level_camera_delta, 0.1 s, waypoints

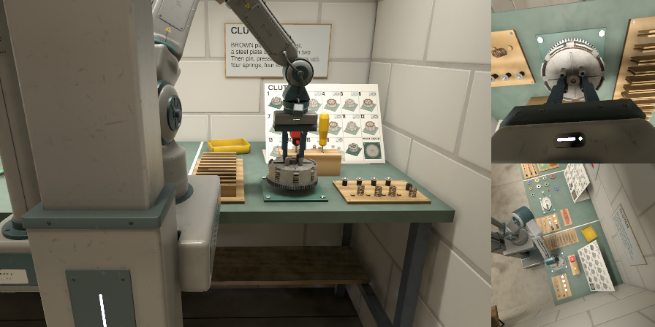R 133 270 912, 1 100 6, -100 1 -2, 34. Base. Camera 1155, 0 31 95, 100 -1 0

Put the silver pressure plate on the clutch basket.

R514481495500500501493 B500500500
